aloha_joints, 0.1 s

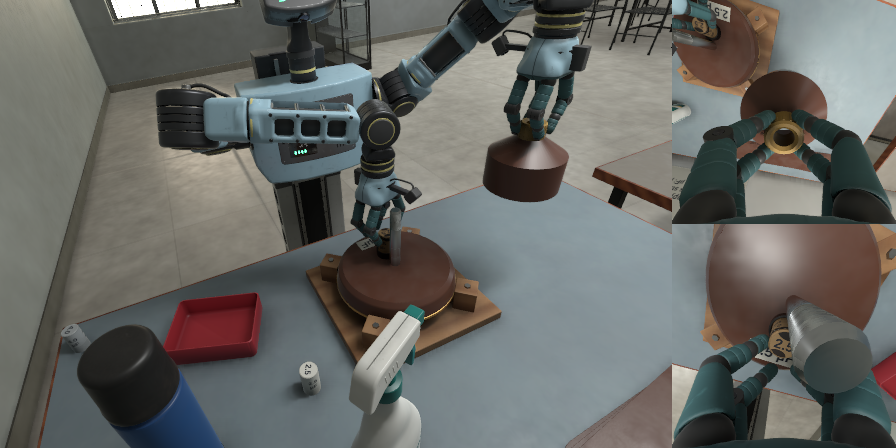R joints 115 11 -103 94 -66 81 -37, 410 29 1007, 0 -1 -100, 43 -90 0, 29, tips 19 -22 131, 19 23 131, -19 15 131, -19 -15 131. L joints 144 31 -129 66 -48 104 133, 508 262 1209, -1 -1 -100, -33 94 0, 15, tips 20 15 130, 19 -16 130, -19 -16 130, -19 16 130. Torso joints 665. Base. Camera 958 -211 1459, -78 22 -58, 33 94 -9
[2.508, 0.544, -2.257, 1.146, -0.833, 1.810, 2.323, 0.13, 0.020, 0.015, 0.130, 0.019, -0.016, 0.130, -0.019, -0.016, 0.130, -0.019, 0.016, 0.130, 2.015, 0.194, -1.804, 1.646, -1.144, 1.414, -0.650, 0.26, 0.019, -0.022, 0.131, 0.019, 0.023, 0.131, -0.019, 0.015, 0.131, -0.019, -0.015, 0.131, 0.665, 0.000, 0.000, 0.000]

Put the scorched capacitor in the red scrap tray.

[2.508, 0.544, -2.257, 1.146, -0.833, 1.811, 2.323, 0.00, 0.018, 0.000, 0.124, 0.022, 0.011, 0.116, -0.016, 0.010, 0.117, -0.016, -0.011, 0.115, 2.015, 0.194, -1.804, 1.646, -1.144, 1.414, -0.649, 0.24, 0.019, -0.021, 0.131, 0.019, 0.022, 0.131, -0.019, 0.009, 0.131, -0.019, -0.009, 0.131, 0.665, 0.000, 0.000, 0.000]
